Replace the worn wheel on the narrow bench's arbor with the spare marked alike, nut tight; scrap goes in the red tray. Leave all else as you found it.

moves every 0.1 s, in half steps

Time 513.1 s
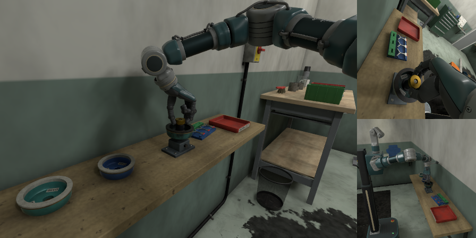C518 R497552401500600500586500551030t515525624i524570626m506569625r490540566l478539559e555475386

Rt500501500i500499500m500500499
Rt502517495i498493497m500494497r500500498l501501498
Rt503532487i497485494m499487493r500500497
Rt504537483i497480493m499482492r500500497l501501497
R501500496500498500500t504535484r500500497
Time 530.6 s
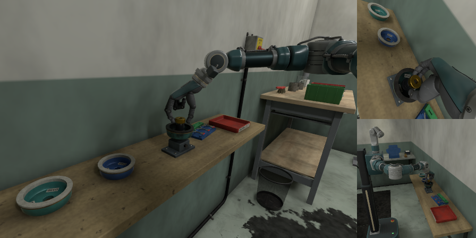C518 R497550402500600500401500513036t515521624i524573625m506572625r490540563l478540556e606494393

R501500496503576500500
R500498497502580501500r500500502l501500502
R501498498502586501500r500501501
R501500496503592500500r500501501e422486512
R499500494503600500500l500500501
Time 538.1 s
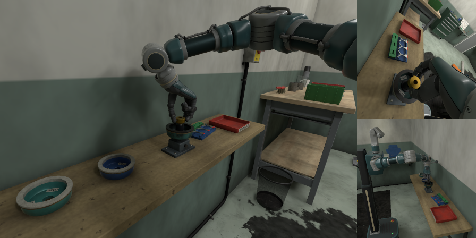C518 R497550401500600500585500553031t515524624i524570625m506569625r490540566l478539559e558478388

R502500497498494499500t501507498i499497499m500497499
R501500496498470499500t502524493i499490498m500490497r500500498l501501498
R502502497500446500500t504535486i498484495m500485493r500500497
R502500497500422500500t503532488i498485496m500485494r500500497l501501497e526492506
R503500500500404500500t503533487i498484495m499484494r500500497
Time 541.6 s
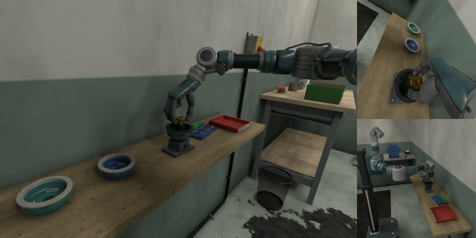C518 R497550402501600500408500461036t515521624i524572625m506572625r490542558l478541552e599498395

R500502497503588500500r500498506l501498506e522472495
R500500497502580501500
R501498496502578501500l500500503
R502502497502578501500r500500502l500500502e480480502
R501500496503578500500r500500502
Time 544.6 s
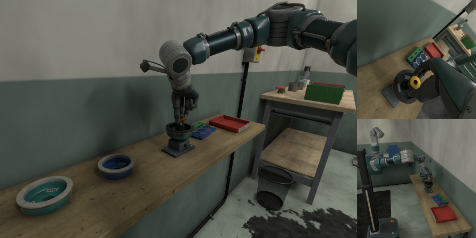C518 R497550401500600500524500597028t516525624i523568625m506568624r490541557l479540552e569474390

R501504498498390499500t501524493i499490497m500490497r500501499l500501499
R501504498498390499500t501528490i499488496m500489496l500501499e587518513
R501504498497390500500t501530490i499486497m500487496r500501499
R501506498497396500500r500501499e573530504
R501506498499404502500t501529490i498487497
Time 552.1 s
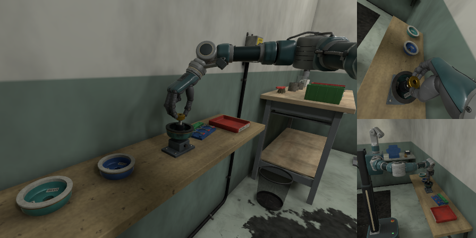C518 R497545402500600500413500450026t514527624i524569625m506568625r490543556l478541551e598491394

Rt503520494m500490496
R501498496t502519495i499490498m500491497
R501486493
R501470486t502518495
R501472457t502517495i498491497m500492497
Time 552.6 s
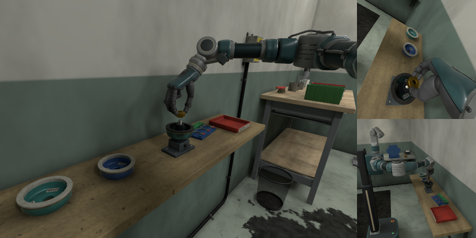C518 R497541400500600500413500451026t514527624i524568626m506568625r490543556l478541551e599490394

R498488419500502500500t502515496i498492498m500493498
R498504396501504498500t502514497e489494501
R499520392501504498500t502515496e483494502
R498550412500504500500e473506504
R499582440t502514496e471522508
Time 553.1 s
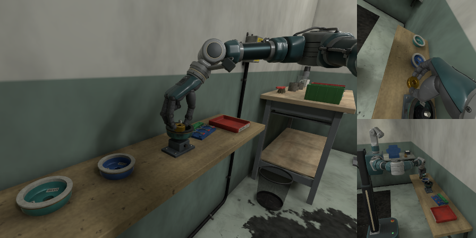C518 R496548376500600500412500453027t515526624i524569625m506568625r490543556l478541551e600488394

R500600467500502500500e470536509
R501606486500502500500e470540509
R503592492500502500500t501516496e467534507
R504568495t501517495i499490497m500492497
R502546497
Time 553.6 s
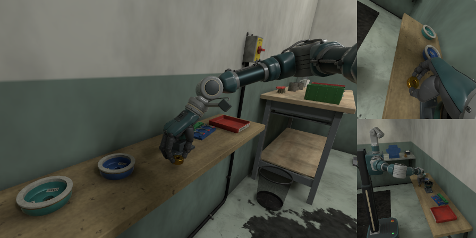C518 R496571373500600499411500454027t515526624i524568625m506568625r490543556l478541551e596496395

R501532496t501515496i498491498m500493497
R501518496t501507498i499497499m500497499
Rt501500500i500501500m500501500
Rt501500500i500502500m500502501
Rt500499500i500502500m500503500
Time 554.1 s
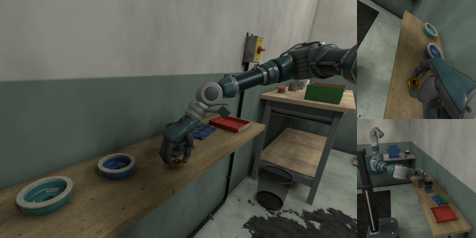C518 R496574373500600499411500454030t515524624i524570625m506569625r490543556l478541551e596497395

Rt500499500i500502500m500503500
Rt500497500i500504500m500504500
Rt500494500i500506500m500505500r500498503l500499501
Rt500495500i500504500r500499503l501498505
Rr500498506l501499504
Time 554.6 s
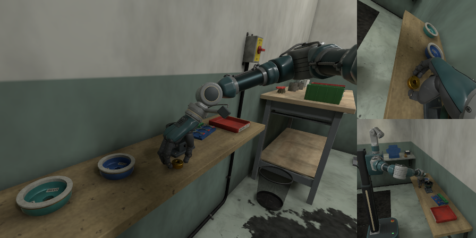C518 R496574373500600499411500454042t515519624i524576625m506575625r490542559l478540554e596497395

Rr500499504
Rl500500502
Rr500500502
Rr500500502l500500502
Rr500500502
Rr500500502l501500502
R501490496
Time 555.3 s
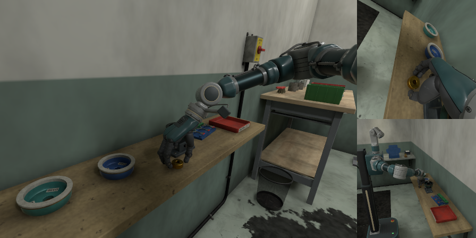C518 R496574373500600499411500454042t515518624i524576625m506575625r490541565l478540559e596497395

R501472496502502501500
R501450496502506501500
R501432496501510498500
R501418498501514498500e494468498
R499408504500516500500e502464497
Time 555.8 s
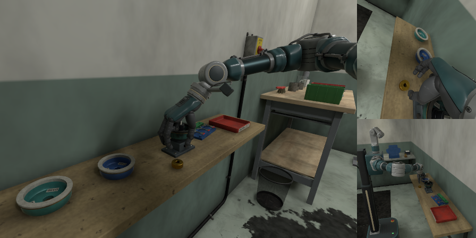C518 R496557374500600500407500462043t515518624i524576625m506575625r490541566l479539559e599491394

R501414524500518500500e502476497
R503428551500520500500e500484497
R503454574500520500500
R503480587500518500500
R506504586500518497500
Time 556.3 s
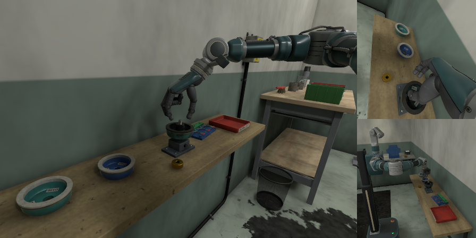C518 R497543392500600500402500479043t515518624i524576625m506575625r490541566l479539559e604487393

R505520578501516498500
R503532551502512501500
R502542520502508501500
R503540500501506498500e471510508
R502532494501502498500e472504506
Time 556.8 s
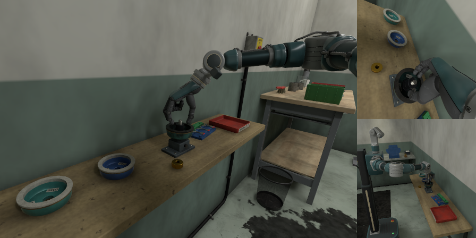C518 R497552402500600500401500488043t515518624i524576625m506575625r490541566l479539559e604490393

R501522493
R501508496
hold
hold
R502504497t500501500i500499500
R502506497t500506500i500494500m500494500
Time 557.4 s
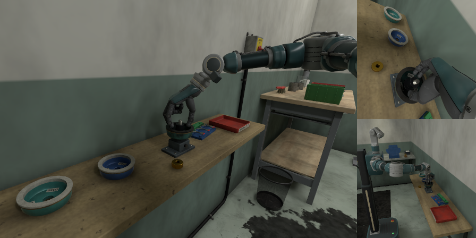C518 R497554402500600500401500488042t515518624i524576625m506575625r490541566l479539559e604491393

Rt500512500i500488500m500489500
Rt500511500i500489500m500489500
Rt500501500i500498500m500499500
Rt500503499i499499499m500500499r500500499
Rt501508498i499497499m500498499r500500497l500500498
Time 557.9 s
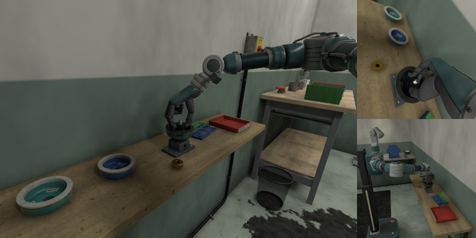C518 R497555402500600500401500488026t515526624i524567625m506567625r490541565l479539559e604491393

Rt501510498i499496499m500496499
Rr500500497l501500497
R501498496t501506498i499495499r500500497
R501482496l501501498
R501462496500502500500r500500497l500500498
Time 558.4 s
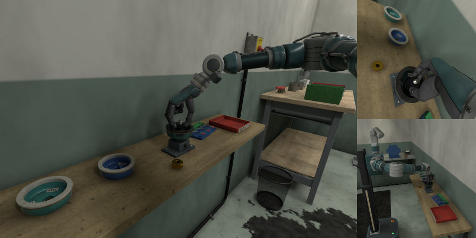C518 R497554402500600500401500488023t515528624i524567625m506566625r490541561l479540555e604491393

R501446496t500507499l500500498
R499436494500504500500
R487434487502508501500t501509498m500497499r500501498l500501498
R470442476500512500500t501510498i500495499m500496499r500501498e455472505
R445466459501514498500r500501498e428466507
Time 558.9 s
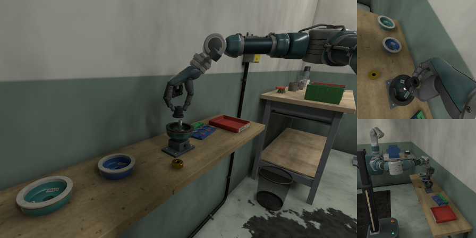C518 R494538400500600500400500494023t515528624i524567625m506565625r490541558l478541552e603485393

R424492445501516498500t501510498i499493499m500495499r500501498l500501499e410472508
R419522441502518501500t501510497e401484506
R429544448502520501500t501511497r500501499e403492503
R456572465502520501500e419510502
R481592479502518501500e438528504
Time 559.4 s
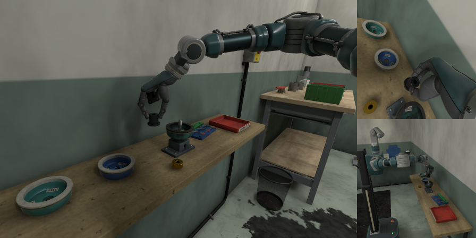C518 R475546388500600500401500510022t515528624i524566626m506565625r490542556l478542551e583479393

R496602489500516500500e449542506
R501596496500514500500e459546506
R502576497502512501500e463544504
R502554494502508501500e470532502
R502536494
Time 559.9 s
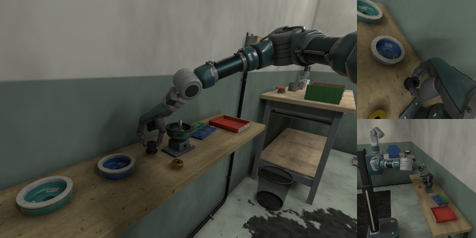C518 R475568387500600500402500522022t515528624i524566626m506565625r490543556l478542551e577488395

R504526495t501508498i499495498m500496498
R504516495t500503500i500498500m500499500
Rt500499500i500501500m500501500
Rt500499500i500502500m500502500
Rt500499500i500502500m500502500
Rt500498500i500503500m500503500
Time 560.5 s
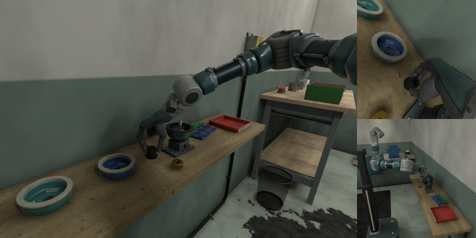C518 R475571387500600500403500522026t514526624i524568626m506567625r490543556l478542551e577490395

Rt500495500i500506500m500506500r500499501l500499501
Rt500495500m500506500r500497503l500500503
Rr500498506l500499504
Rt501498500l501497504
Rr500500503l501498504
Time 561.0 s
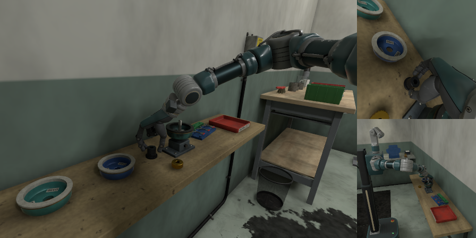C518 R475571387500600500402500522038t515521624i524574626m506574625r490540561l478540555e577490395

Rr500500502l501499504
Rr500500502
Rr500500502
Rr500500502
Rr500500502
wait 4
R501502496
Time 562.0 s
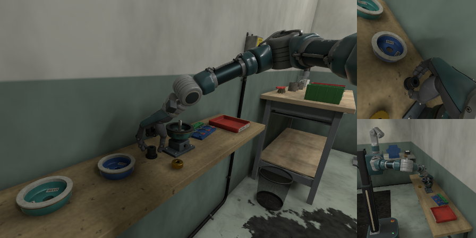C518 R475571387500600500402500522038t515520624i524574626m506574625r490540566l479539559e577490395

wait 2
R502502494
hold
R502492494500502500500
R502476494500504500500
R501452496500510500500
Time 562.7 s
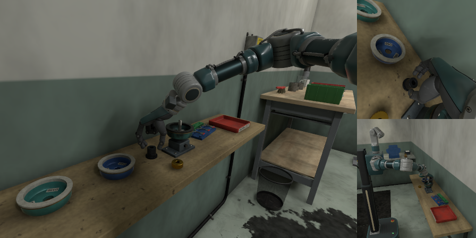C518 R475568387500600500403500525038t515520624i524574626m506574625r490540566l479539559e577489395

R501430496501518498500e485466493
R507416498501526498500
R515412504500532500500
R535428517500536500500t500494500i500505500m500505500
R558450533500536500500t500489500i500510500m500511500
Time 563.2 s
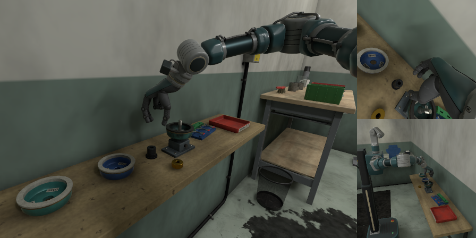C518 R480547390500600500414500550045t515517624i524577626m506577625r490540566l479539559e583479393

R572474542500532500500t500485500i500515500m500515500e544496499
R575490541500528500500t500483500i500516500m500517500e542502498
R562502534501522498500t500482500i500517500m500517500
R543506524501516498500t500483498i500516498m500516499
R524504511501510498500t500490498m500511500
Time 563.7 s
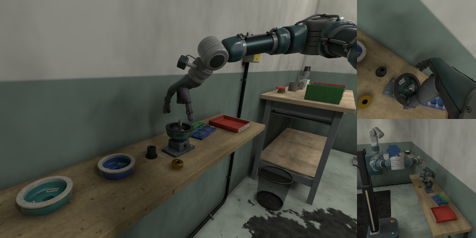C518 R496545400499600500426500568096t515491624i524604625m506603625r490540566l479539559e598480392

Rm500505500
hold
hold
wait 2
Rt500498499i500505498m500501499
Rt500491496i499513494m500507496r499499508l500499503
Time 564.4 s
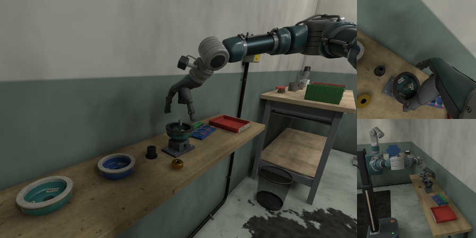C518 R496545401500600500427500568096t515488623i524604625m506606625r490540566l479539559e599480392

Rt499483491i498520488m499515491r497517536l500503524
Rt499480486i498521486m498520486r496558547l495532544
Rt498486489i498515487m498513490r497581529l490573530
Rt501493492m499509492r500566503l490577500
Rt501497496i500503496l493551480
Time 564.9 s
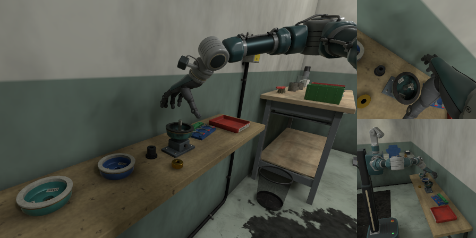C518 R496545401500600500427500568096t514465608i521629608m504627611r487616612l470605601e599480392

Rr501515492l501517487
R501502496t500501501i500497502m500499501r500503500l504501500
R501512496t500507507i500491508m500492507r500494506l504491508
R502522497t500512510i500488510m500489510r500489509l502490509
R502532497t500511508i500488509m500488509r500488509l501492507
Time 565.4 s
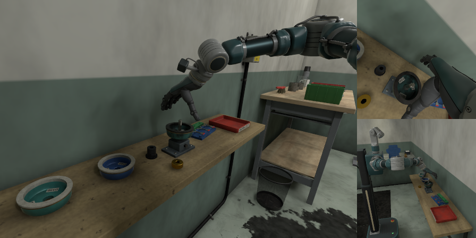C518 R496547401500600500427500568096t515470613i521622614m504623615r487621613l472614595e599481393

R504536495t500509505i500494504r500495504l500497503
R502536494t500505503i500494504m500494504r500496503l500498502
R502534494t500504503r500498501
R501532496t500501501i500498501m500499500
R502530497t500507502i500491504m500494502r500492503l500495503e471510505
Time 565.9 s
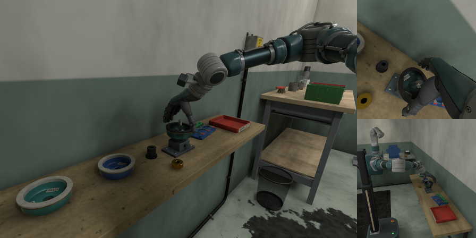C518 R496557400500600500427500568096t515481619i521612621m504613621r488613618l472610598e597485394

R502522497t500497499i500495503m500496503r500495503l500493505e476504504
R501512496t500504503i500492504m500491504r500491503l500490506
R501506496t500508504i500489502m500489502r500489501l500492504
Rt500514505i500493502m500488501r500489500l500494503
Rt500513502i500503499m500488500r500489500l500497502
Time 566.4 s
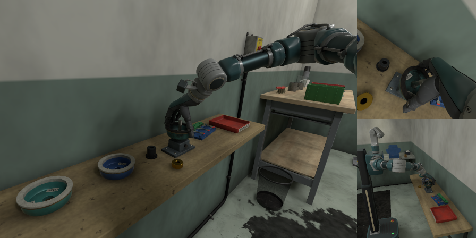C518 R496560400500600500427500568096t515487623i521602625m504599625r488598622l472598606e596485394

Rt500508502i500494501m500499500r500497500
Rt500522504i499480503m500495500r500497500
Rt500538503i499471503m500490500r500494500
Rt501546502i499474502m500488500
Rt501549501i499472501m500484499r501493501l500501500
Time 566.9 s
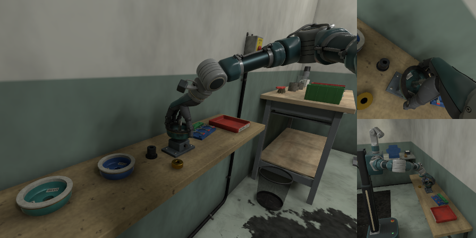C518 R496560400500600500427500568091t515492624i521599625m504598625r487595621l472595607e596485394

R501488496t501547501i499471500l500498501
R501468496500502500500
R501448496t500548501i499474501
R501436496500502500500
R502432497500504500500e488474496
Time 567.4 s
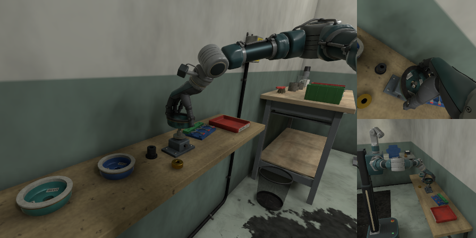C518 R496548401500600500428500570091t516491624i521597625m504597625r487594622l472593608e598482393

R506432502500506500500e491474495
R527450524500508500500e511490496
R553472552500510500500e532508495
R571490569498512499500e541516494
R575496572500512500500t499547501r501494500
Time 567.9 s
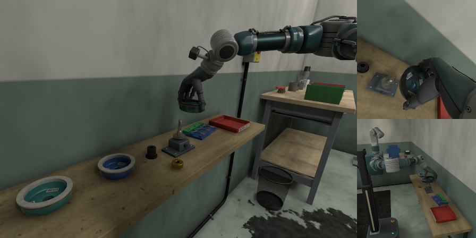C518 R508539413500600499435500576091t515491624i521597625m504597625r487594622l472593608e609481390

R575500570501512498500
R574500571501512498500
R572500570500512500500
R572500570500512500500e518510494
R574500571501512498500e511506496
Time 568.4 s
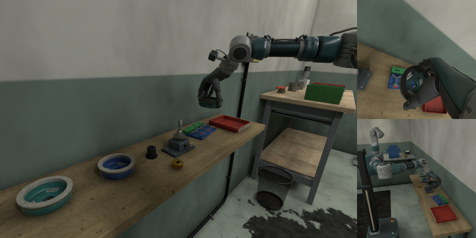C518 R528539434500600500444500583091t515491624i521597625m504597625r487594622l472593608e624488386

R574498571501512498500e503506500
R575500570500512500500e499506502
R573500568500512500500e495504503
R573498568501512498500e487496507
R572498570501512498500
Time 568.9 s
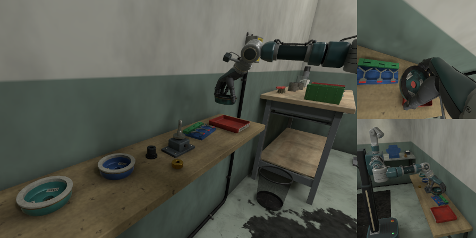C518 R548539455500600500454500589091t515491624i521597625m504597625r487594622l472592608e630492383

R572498570500512500500
R573504568500512500500
R565526559501514498500
R552552547501516498500
R531572525503514500500
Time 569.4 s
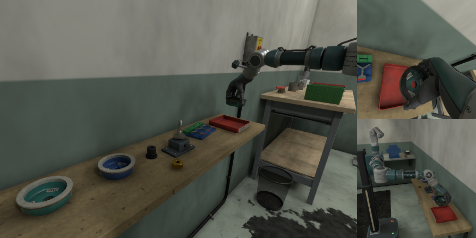C518 R564547473500600499466501594091t515491624i521597625m504597625r487594622l472593608e630494383

R512582504503510500500
R502570494501508498500
R501546493500506500500
R501522493
Rt499546501i499474501m501484500r501493500
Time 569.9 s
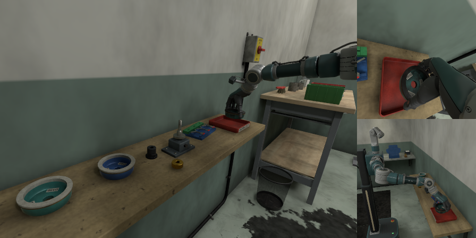C518 R565561474500600500471500596091t515491624i521597625m504597625r487594622l472592608e628496384

hold
hold
R494508498
R488520503
R483530505501500498500
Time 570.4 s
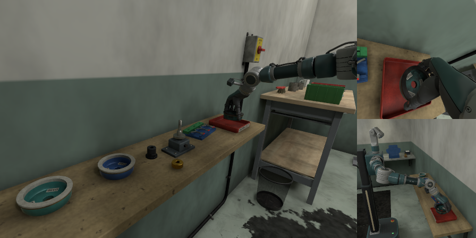C518 R563564475499600500471500596091t514491624i521597625m504598625r487594621l472592608e626496385

R485532503t501545502
R491528498
R499526494
R503524492
R503520492t500534503i499480501m500488500r501495500
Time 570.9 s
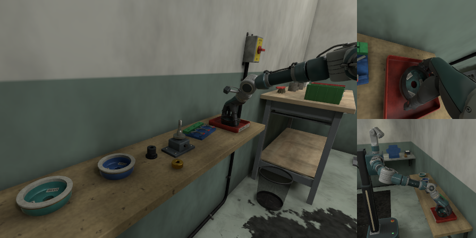C518 R561573476500600500471500596091t514490624i521597625m504597625r487594621l472592608e622497388

R501512493t500511502i499493501m500496500r500498500
Rt500499500i500501500m500501500r500501500
Rt500499499i500502500m500502500r500502500l500501499
Rt500500499i500502500m500502500r500503500l500502499
Rt500500499i500501500m500503500r500503500l500504499
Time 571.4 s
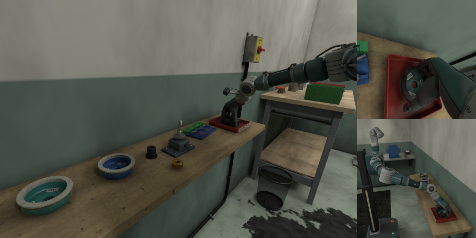C518 R561574476500600500471500596096t514488622i521600624m504599625r487597621l473592608e621497388

Rt500495497i500505500m500507500r500507500l500507497
Rt501492496i500512497m500510498r500512499l499511495
Rt501494497i500508497r500511498l500510495
Rt501499500
Rt500502502l500505497
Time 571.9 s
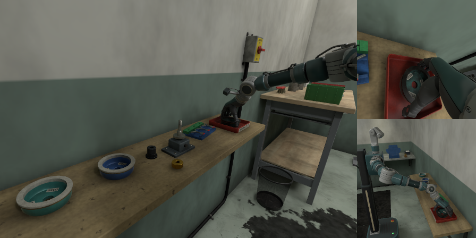C518 R561574476500600500471500596096t515481619i522610622m504610623r487610620l472605602e621497388

Rt500503502i499500500
Rt500503502
Ri500499501l500501499
hold
Rl500501499e472510513
